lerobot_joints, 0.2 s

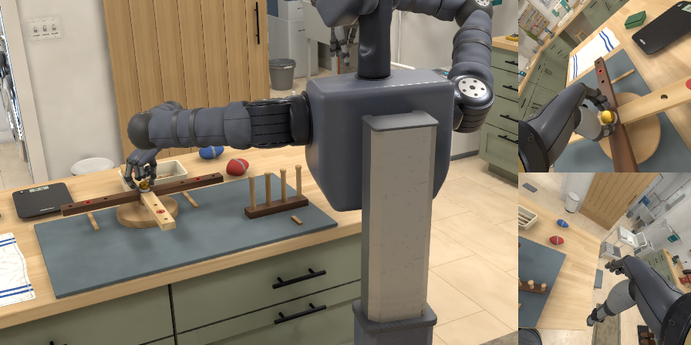R joints 120 27 -80 108 -94 98 -100, 466 -45 1353, 0 0 -100, 100 0 0, 96, tips 15 -12 123, 21 106 124, 4 106 125, -13 107 122, -28 104 102. L joints 74 58 -84 74 55 -103 128, 529 530 1016, 1 0 -100, 39 -92 0, 33, tips 15 -23 125, 24 -71 126, 6 -71 126, -10 -40 66, -21 -39 60. Torso joints 814. Base. Camera -1292 456 1771, 91 -13 -38, -16 -99 -5
{"right_j1.pos": 120.2, "right_j2.pos": 27.3, "right_j3.pos": -80.1, "right_j4.pos": 108.2, "right_j5.pos": -93.7, "right_j6.pos": 98.3, "right_j7.pos": -99.9, "right_grip.pos": 100, "right_thumb_x.pos": 14.9, "right_thumb_y.pos": -12.0, "right_thumb_z.pos": 123.1, "right_index_x.pos": 21.1, "right_index_y.pos": 105.6, "right_index_z.pos": 124.2, "right_middle_x.pos": 3.9, "right_middle_y.pos": 106.3, "right_middle_z.pos": 125.3, "right_ring_x.pos": -12.5, "right_ring_y.pos": 106.7, "right_ring_z.pos": 121.6, "right_little_x.pos": -28.2, "right_little_y.pos": 104.4, "right_little_z.pos": 102.2, "left_j1.pos": 74.3, "left_j2.pos": 58.2, "left_j3.pos": -84.2, "left_j4.pos": 74.4, "left_j5.pos": 55.1, "left_j6.pos": -103.4, "left_j7.pos": 128.3, "left_grip.pos": 35, "left_thumb_x.pos": 14.6, "left_thumb_y.pos": -22.7, "left_thumb_z.pos": 124.7, "left_index_x.pos": 24.1, "left_index_y.pos": -70.8, "left_index_z.pos": 125.6, "left_middle_x.pos": 6.1, "left_middle_y.pos": -70.9, "left_middle_z.pos": 125.7, "left_ring_x.pos": -9.8, "left_ring_y.pos": -40.1, "left_ring_z.pos": 65.8, "left_little_x.pos": -21.0, "left_little_y.pos": -39.3, "left_little_z.pos": 59.5, "t1.pos": 814.3, "forward.pos": 0.0, "left.pos": 0.0, "turn_left.pos": 0.0}

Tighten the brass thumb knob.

{"right_j1.pos": 120.2, "right_j2.pos": 27.3, "right_j3.pos": -80.1, "right_j4.pos": 108.2, "right_j5.pos": -93.7, "right_j6.pos": 98.3, "right_j7.pos": -99.9, "right_grip.pos": 100, "right_thumb_x.pos": 14.9, "right_thumb_y.pos": -12.0, "right_thumb_z.pos": 123.1, "right_index_x.pos": 21.1, "right_index_y.pos": 105.6, "right_index_z.pos": 124.3, "right_middle_x.pos": 3.9, "right_middle_y.pos": 106.3, "right_middle_z.pos": 125.3, "right_ring_x.pos": -12.6, "right_ring_y.pos": 106.7, "right_ring_z.pos": 121.6, "right_little_x.pos": -28.2, "right_little_y.pos": 104.3, "right_little_z.pos": 102.2, "left_j1.pos": 74.9, "left_j2.pos": 50.1, "left_j3.pos": -81.9, "left_j4.pos": 57.0, "left_j5.pos": 62.4, "left_j6.pos": -111.9, "left_j7.pos": 143.3, "left_grip.pos": 34, "left_thumb_x.pos": 14.7, "left_thumb_y.pos": -22.5, "left_thumb_z.pos": 124.7, "left_index_x.pos": 24.1, "left_index_y.pos": -71.1, "left_index_z.pos": 125.6, "left_middle_x.pos": 6.1, "left_middle_y.pos": -71.0, "left_middle_z.pos": 125.7, "left_ring_x.pos": -9.9, "left_ring_y.pos": -40.2, "left_ring_z.pos": 65.2, "left_little_x.pos": -20.8, "left_little_y.pos": -39.2, "left_little_z.pos": 59.5, "t1.pos": 814.3, "forward.pos": 0.0, "left.pos": 0.0, "turn_left.pos": 0.0}
